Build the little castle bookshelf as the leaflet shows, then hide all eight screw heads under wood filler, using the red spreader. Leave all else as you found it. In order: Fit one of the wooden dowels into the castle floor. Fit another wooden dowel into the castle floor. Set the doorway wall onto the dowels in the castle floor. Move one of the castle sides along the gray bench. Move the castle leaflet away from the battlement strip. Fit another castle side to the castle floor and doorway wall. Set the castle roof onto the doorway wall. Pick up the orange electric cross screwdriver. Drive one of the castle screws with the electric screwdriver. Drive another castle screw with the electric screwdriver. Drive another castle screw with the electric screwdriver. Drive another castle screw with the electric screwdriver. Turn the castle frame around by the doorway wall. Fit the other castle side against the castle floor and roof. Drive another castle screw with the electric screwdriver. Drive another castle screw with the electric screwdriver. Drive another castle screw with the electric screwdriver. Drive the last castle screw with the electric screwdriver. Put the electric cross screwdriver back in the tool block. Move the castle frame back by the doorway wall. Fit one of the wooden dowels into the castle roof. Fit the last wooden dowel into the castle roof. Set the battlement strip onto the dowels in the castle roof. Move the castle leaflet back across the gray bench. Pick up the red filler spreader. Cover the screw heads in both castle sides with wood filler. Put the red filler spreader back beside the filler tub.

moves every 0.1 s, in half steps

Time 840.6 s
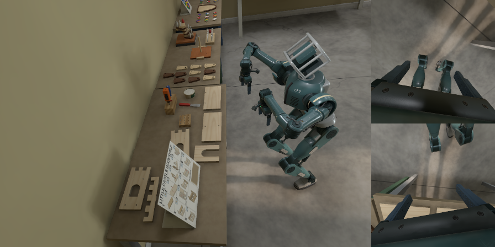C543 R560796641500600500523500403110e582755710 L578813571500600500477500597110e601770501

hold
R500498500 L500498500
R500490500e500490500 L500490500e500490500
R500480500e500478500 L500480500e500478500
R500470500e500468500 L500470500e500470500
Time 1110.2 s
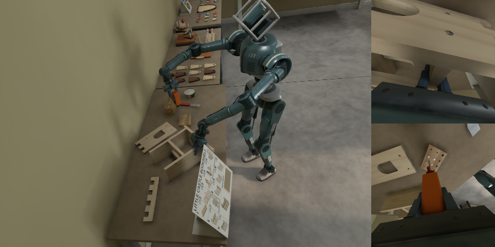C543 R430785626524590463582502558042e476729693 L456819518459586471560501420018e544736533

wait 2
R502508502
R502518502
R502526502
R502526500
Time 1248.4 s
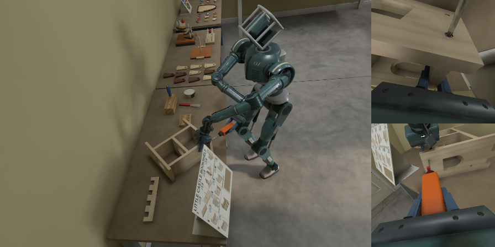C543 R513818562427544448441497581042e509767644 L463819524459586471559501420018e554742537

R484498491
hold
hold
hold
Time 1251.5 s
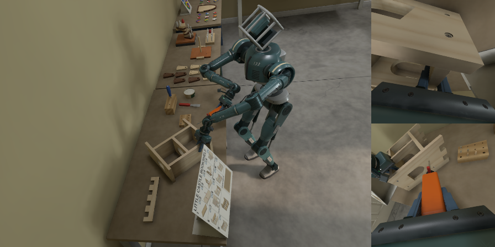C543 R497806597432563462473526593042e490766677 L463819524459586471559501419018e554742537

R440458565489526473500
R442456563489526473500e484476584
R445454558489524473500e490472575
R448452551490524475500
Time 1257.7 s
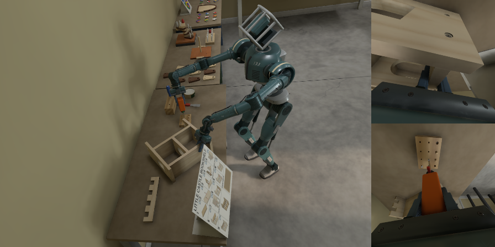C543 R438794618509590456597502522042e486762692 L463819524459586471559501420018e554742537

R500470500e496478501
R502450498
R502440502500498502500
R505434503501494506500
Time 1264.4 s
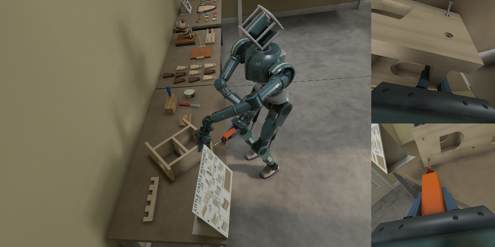C543 R517836565427544448441498581042e514785650 L463819524459586471559501420018e554742537

R484498489 L502500502
R486498490
R489498494 L505502503
R486498492 L507502505
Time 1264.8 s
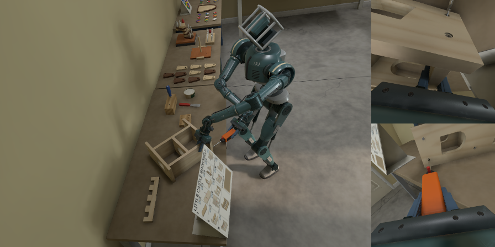C543 R515837564427545448441498581042e515785649 L463819524459586471559501420018e554742537

L507504505
hold
R485498494498500502500
hold
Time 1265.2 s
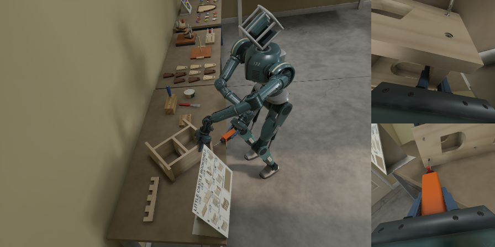C543 R515837564427544448441498581042e515785649 L463819524459586471559501420018e554742537

R485498492
hold
hold
hold
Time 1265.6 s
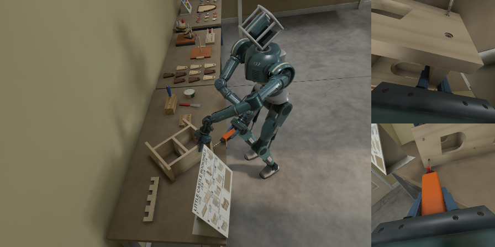C543 R515837564427544448441498581042e515785649 L463819524459586471559501420018e554742537

hold
hold
hold
hold
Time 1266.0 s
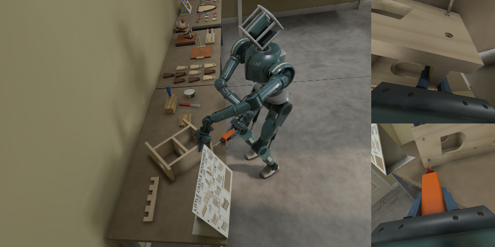C543 R515837564427544448441498581042e515785649 L463819524459586471559501420018e554742537

hold
hold
R487498494
hold
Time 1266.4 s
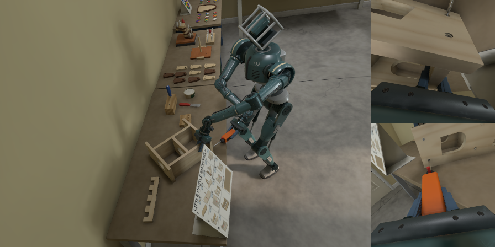C543 R515837563427544448441498581042e515785649 L463819524459586471559501420018e554742537

hold
R487498494
hold
R485498494
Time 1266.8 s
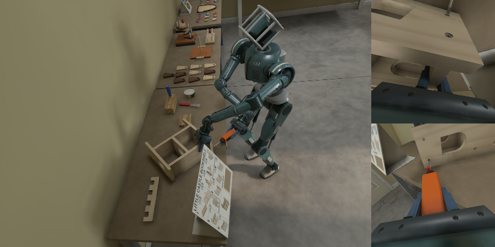C543 R515837563427544448441498581042e515785649 L463819524459586471559501420018e554742537

hold
hold
hold
R486498492
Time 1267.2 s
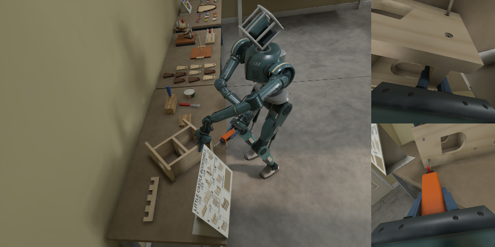C543 R515837563427544448441498581042e515785649 L463819524459586471559501420018e554742537

hold
hold
R485498494
hold
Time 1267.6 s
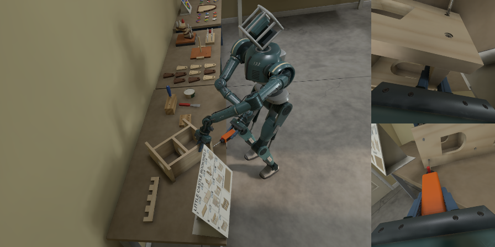C543 R514837563427544448441498581042e515785649 L463819524459586471559501420018e554742537

hold
hold
hold
hold
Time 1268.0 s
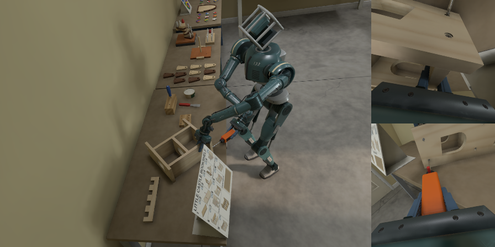C543 R514837563427544448441498581042e515785649 L463819524459586471559501420018e554742537

hold
R486498492
hold
hold
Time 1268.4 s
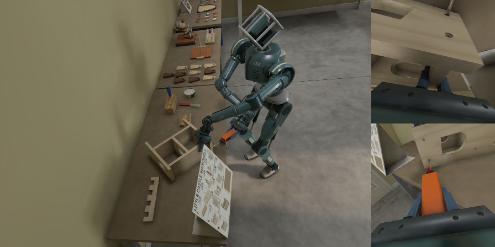C543 R514837563427544448441498581042e515785648 L463819524459586471559501420018e554742537

R485498494
hold
hold
hold
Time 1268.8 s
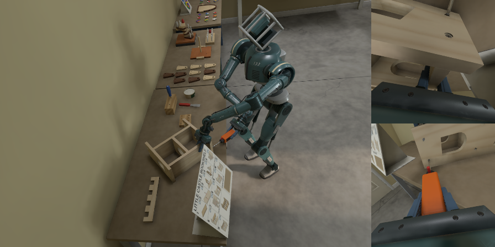C543 R514837563427544448441498581042e515785649 L463819524459586471559501420018e554742537

hold
R485496492
hold
hold
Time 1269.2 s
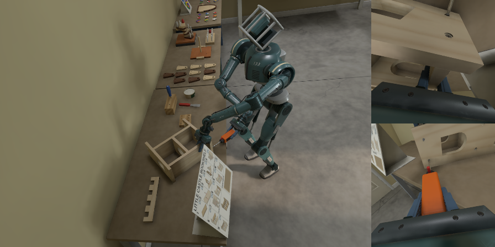C543 R514836563427544448441498581042e515785649 L463819524459586471559501420018e554742537

hold
hold
R485498492
hold
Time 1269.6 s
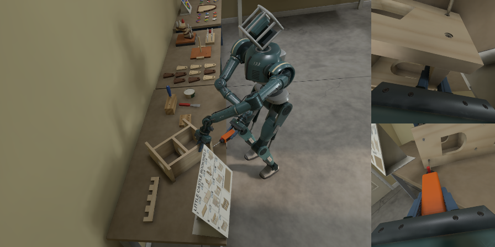C543 R514836563427544448441497581042e515785648 L463819524459586471559501420018e554742537

hold
hold
hold
R485498492
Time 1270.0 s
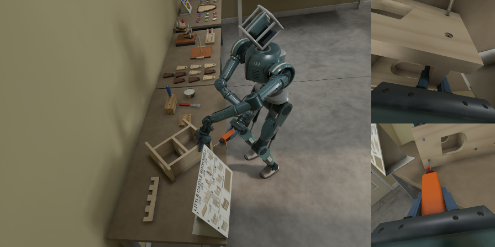C543 R514837563427544448441497581042e515785648 L463819524459586471559501420018e554742537

hold
hold
hold
hold
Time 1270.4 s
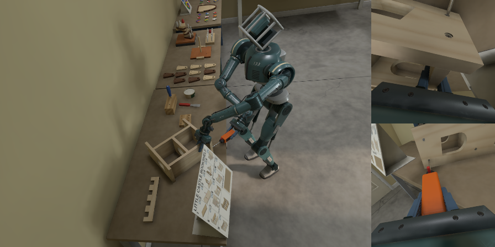C543 R514837563427544448441497581042e515785648 L463819524459586471559501420018e554742537

R485498492
hold
R483498493
hold
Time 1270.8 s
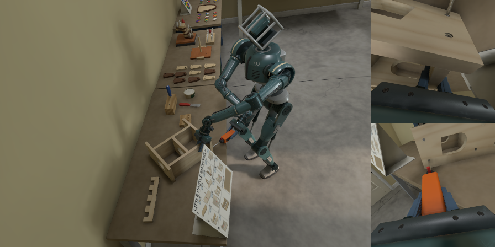C543 R514837563427544448441497581042e515785648 L463819524459586471559501420018e554742537

hold
hold
hold
hold
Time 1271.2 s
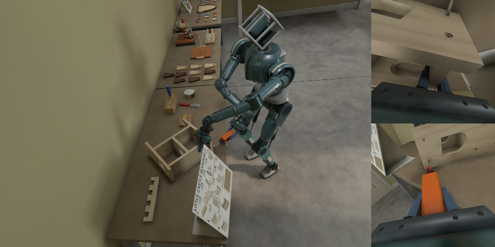C543 R514837563427544448441497581042e515785648 L463819524459586471559501420018e554742537

hold
hold
R483496493
hold
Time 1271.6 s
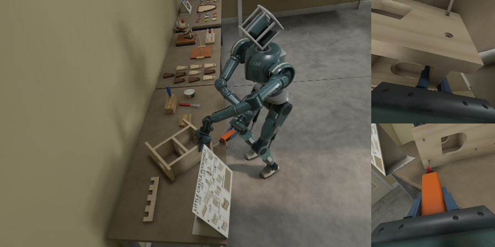C543 R513836562427544448441497581042e515785648 L463819524459586471559501420018e554742537

hold
hold
hold
R485498492
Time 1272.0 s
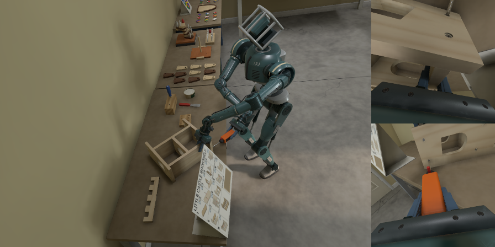C543 R513836562427544448441497581042e515785648 L463819524459586471559501420018e554742537

hold
hold
hold
hold
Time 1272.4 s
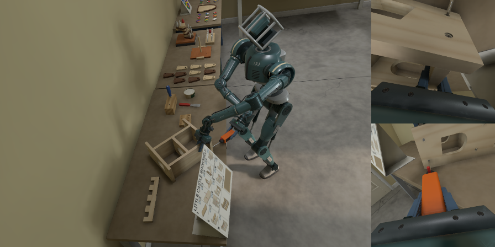C543 R513837562427544448441497581042e515785648 L463819524459586471559501420018e554742537

hold
hold
hold
hold
hold
hold
hold
R485498492
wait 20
R485498494
R489498498 L505502505
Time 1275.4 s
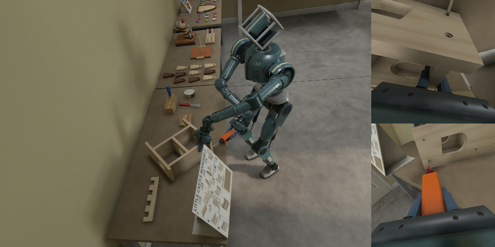C543 R513837562427544448441497581042e515785648 L463819524459586471559501420018e554742537

R496498501 L505502503
R505496507 L502500502
R515496514
R519498515 L500500500
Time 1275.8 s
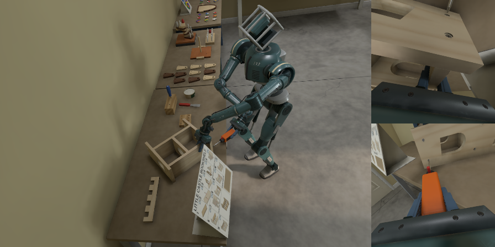C543 R515836564427544447441498581042e514785649 L463819524459586471559501420018e554742537

R516500509
hold
hold
hold
L500500500500500500527
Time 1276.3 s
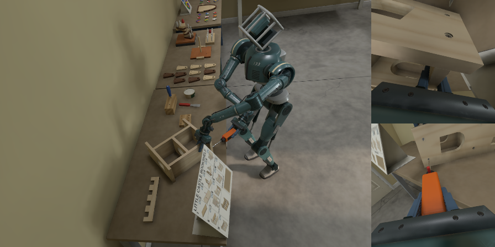C543 R516836565427544448441498581042e515786649 L463819524459586471559501420018e554742537

hold
hold
hold
hold
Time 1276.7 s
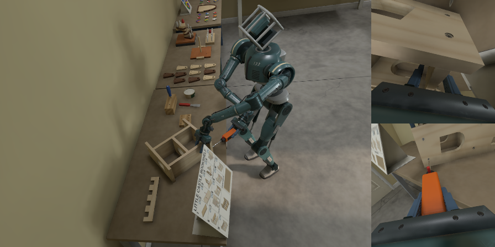C543 R516836565427544448441498581042e515786650 L463819524459586471559501419045e554742537

hold
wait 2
R513496516 L502484500
R522488535 L500464500
R499470553 L500434502
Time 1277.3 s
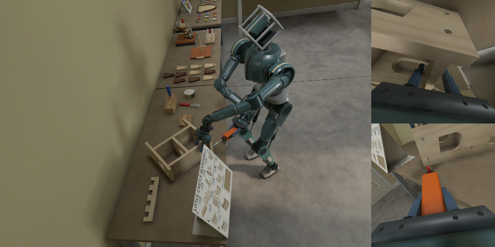C543 R519836568427544447441498581042e514786651 L463816524459586471559501420045e555740536

R466452565 L497414507
R448448574 L488420526e499458508
R449454580 L478444550e482466525
R452468587 L467472579e465480543
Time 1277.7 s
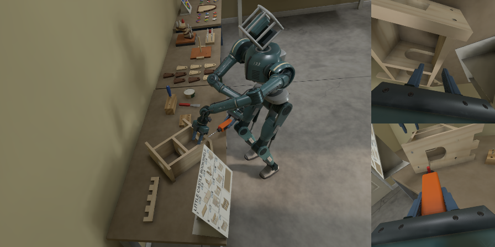C543 R511826583427544447441498580042e501780663 L460800530459586471559501419045e555732538

R459484594 L461490590
R464496599e459476582 L465500581
R469504603 L476502559
R475510591 L487500529
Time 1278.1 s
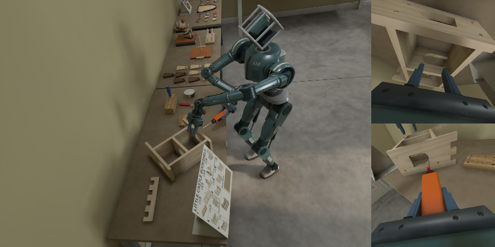C543 R503825604427544447441498580042e492775681 L453799546459586471559501420045e547732547

R482512574 L495500509
R491508540
R498502513
hold
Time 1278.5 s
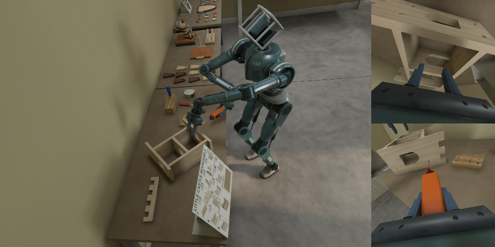C543 R501826614427544448441498581042e490774690 L452799547459586471559501419045e546732548

hold
B501500500
B508496500
L500500500 B517491501
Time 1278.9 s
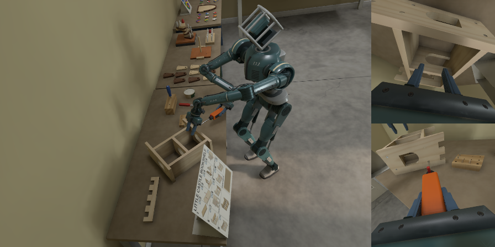C543 R499826614427544448441498581042e489774689 L451799547459586471559502420045e545732548

B522488502
B517491501
hold
hold
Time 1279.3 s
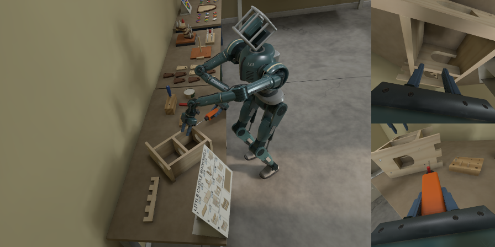C543 R492827614427544447441498581042e481774690 L444799547459586471560501420045e537732549

hold
hold
hold
hold
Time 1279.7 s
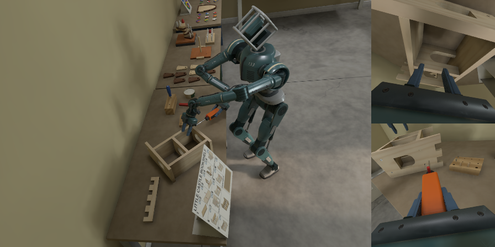C543 R493826614427544447441498581042e482774690 L444799547459586471559501420045e538732549

hold
L492502514
L483502529
L471504554
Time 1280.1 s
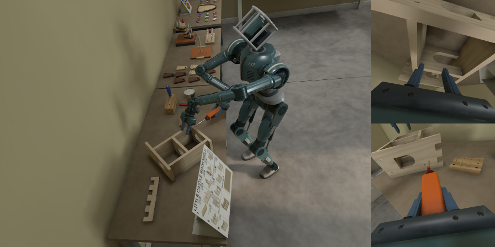C543 R493826614427544447441498581042e482774690 L442799551459586471560501420045e536733551

L463504567
L468506560
L478502540
L489502520
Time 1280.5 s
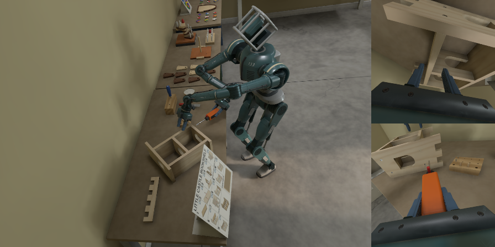C543 R493826614427544447441498581042e482774690 L436800562459587471560501420045e530737561

hold
hold
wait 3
L500498498
hold
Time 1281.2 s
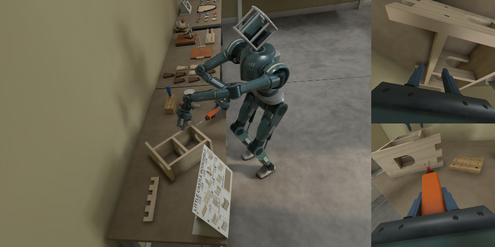C543 R493826614427544447441498581042e482774690 L435800562459586471560501420045e529737562

hold
hold
L500518500
L500540498e495516507
L500558498
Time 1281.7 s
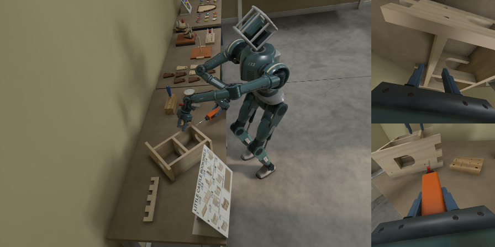C543 R493826614427544447441498581042e482774690 L435805562459587471560501420045e529739563

L498560500
L500558500
L500548500
L500532500
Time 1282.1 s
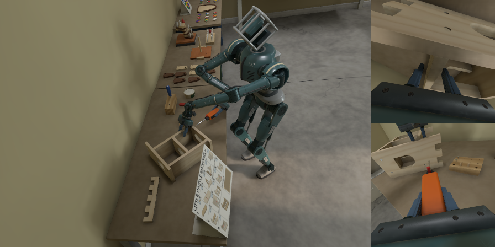C543 R493826614427544447441498581042e482774690 L435816562459587471560501420045e528746564

L500520500
hold
hold
L500500500500500500460
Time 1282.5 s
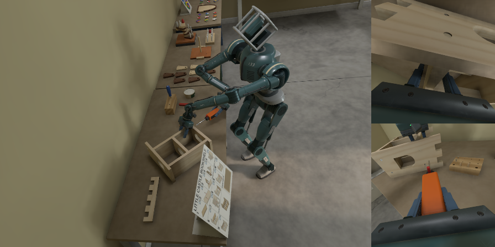C543 R493826614427544447441498581042e482774690 L435819562459586471560501420045e528748565

L500500500500500500460
L500500502500500500461
hold
hold
